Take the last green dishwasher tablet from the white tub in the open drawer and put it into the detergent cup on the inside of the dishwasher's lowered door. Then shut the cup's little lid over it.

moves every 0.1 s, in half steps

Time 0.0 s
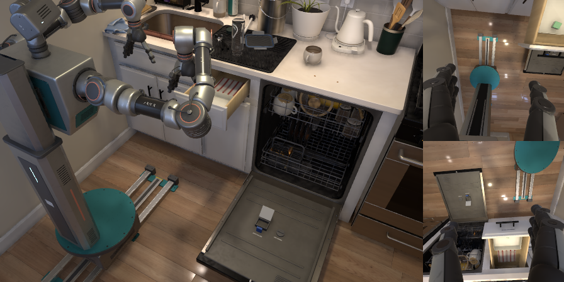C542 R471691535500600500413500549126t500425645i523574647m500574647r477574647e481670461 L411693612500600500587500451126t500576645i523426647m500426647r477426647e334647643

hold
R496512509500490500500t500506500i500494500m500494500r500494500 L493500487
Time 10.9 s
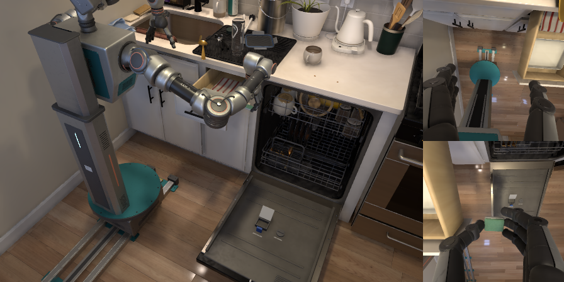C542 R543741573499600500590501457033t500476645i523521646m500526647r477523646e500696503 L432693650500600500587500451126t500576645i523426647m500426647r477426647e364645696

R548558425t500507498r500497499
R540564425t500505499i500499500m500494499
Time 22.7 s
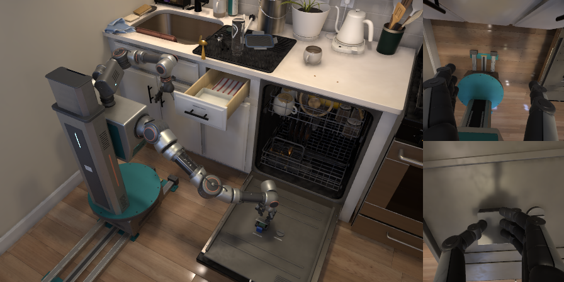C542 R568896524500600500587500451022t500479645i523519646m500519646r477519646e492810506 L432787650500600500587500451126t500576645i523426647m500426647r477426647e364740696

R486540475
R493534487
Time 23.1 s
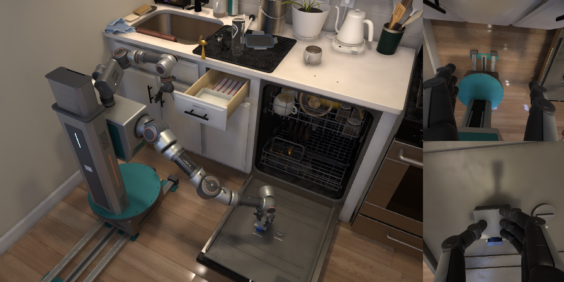C542 R567901521501600500587500451022t500479644i523519646m500519646r477518646e491812507 L432786650500600500587500451126t500576645i523426647m500426647r477426647e364740696

R498516500
Rm500501500
Rt500500501r500501501
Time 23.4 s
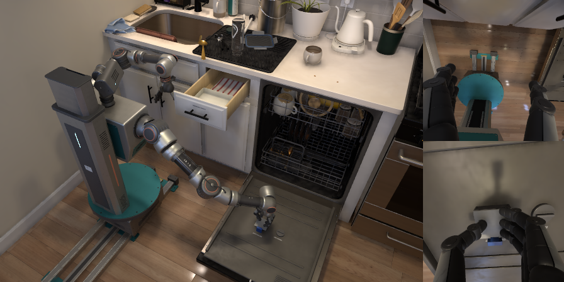C542 R567901521500600500587500451022t500479644i523519646m500519646r477518646e491812508 L432787650500600500587500451126t500576645i523426647m500426647r477426647e364740696

Rr500502501
R496506501t500494501i500507501m500508501r500508501
R492486502t500486501i500514501m500515501r500516501
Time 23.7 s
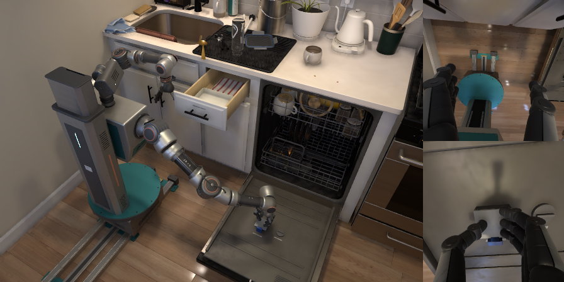C542 R567901521500600500587500451023t500479644i523520646m500520646r477519646e491812507 L432787650500600500587500451126t500576645i523426647m500426647r477426647e364740696

R488458503t500477500i500516500m500518500r500521500e484486467
R486430503t500479500i500518500m500518500r500522499e482474457
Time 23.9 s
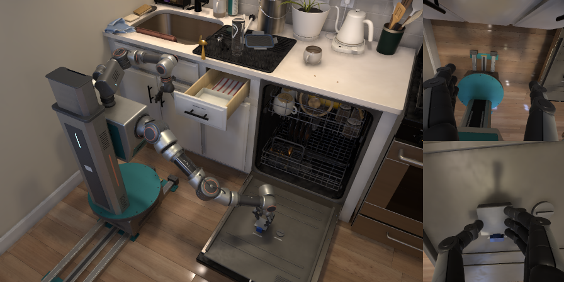C542 R566897521500600500587500451044t500469645i523530647m500531647r477531647e489810504 L432787650500600500587500451126t500576645i523426647m500426647r477426647e364740696

R484420504i500513499m500513499r500513499e483466455
R484418504t500493500i500509500m500507500r500506500e486464458
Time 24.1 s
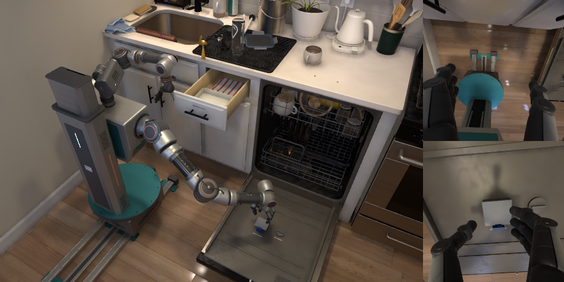C542 R564888522501600500587499451064t500458645i523539647m500540647r477542647e487807498 L432787650500600500587500451126t500576645i523426647m500426647r477426647e364740696

R484422504r500501500
R486430503
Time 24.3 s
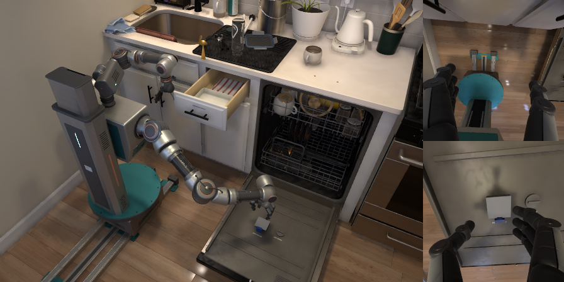C542 R562879522501600500587499451069t500456645i523542647m500542647r477544647e485803494 L432787650500600500587500451126t500576645i523426647m500426647r477426647e364740696

R489440505
R490452502
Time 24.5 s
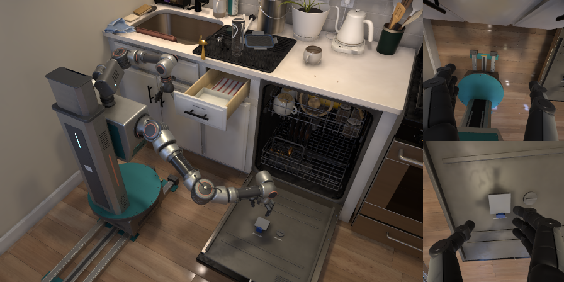C542 R561872522501600500587499451069t500456645i523543647m500543647r477543647e484800491 L432787650500600500587500451126t500576645i523426647m500426647r477426647e364740696

R492466502
R496484501
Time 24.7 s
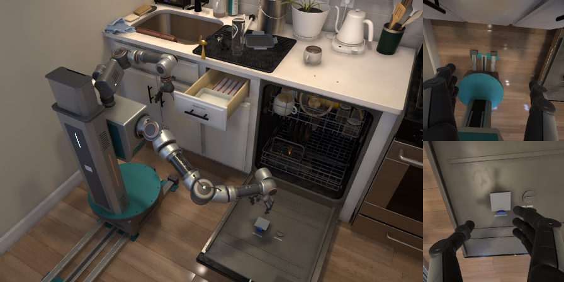C542 R560868523501600500587499451069t500456645i523543647m500543647r477543647e484798490 L432787650500600500587500451126t500576645i523426647m500426647r477426647e364740696

hold
hold
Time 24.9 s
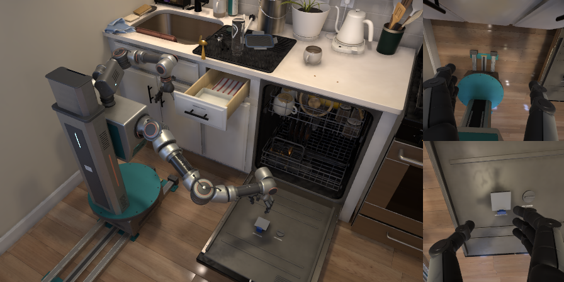C542 R560868523501600500587500451069t500456645i523543647m500543647r477543647e484798490 L432787650500600500587500451126t500576645i523426647m500426647r477426647e364740696

hold
hold
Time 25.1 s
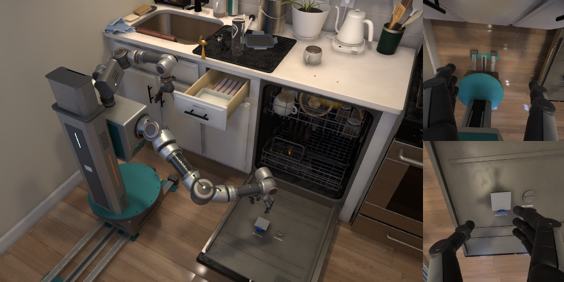C542 R560868523500600500587500451069t500456645i523543647m500543647r477543647e484798490 L432787650500600500587500451126t500576645i523426647m500426647r477426647e364740696

hold
hold
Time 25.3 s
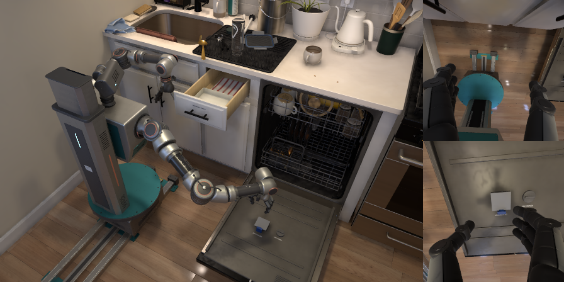C542 R560868523500600500587500451069t500456645i523543647m500543647r477543647e484798490 L432787650500600500587500451126t500576645i523426647m500426647r477426647e364740696

hold
hold
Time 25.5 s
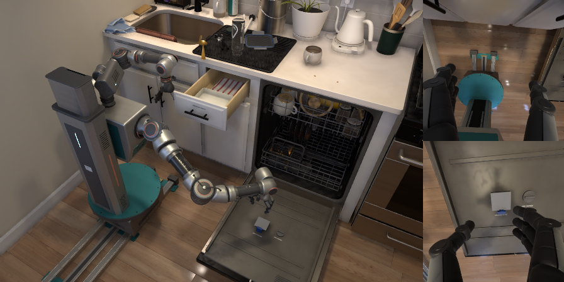C542 R560868523500600500587500451069t500456645i523543647m500543647r477543647e484798490 L432787650500600500587500451126t500576645i523426647m500426647r477426647e364740696

hold
hold
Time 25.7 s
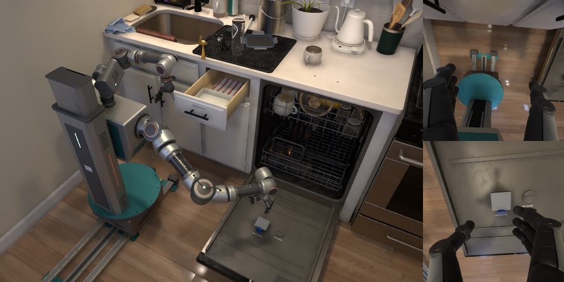C542 R560868523500600500587500451069t500456645i523543647m500543647r477543647e484798490 L432787650500600500587500451126t500576645i523426647m500426647r477426647e364740696

done
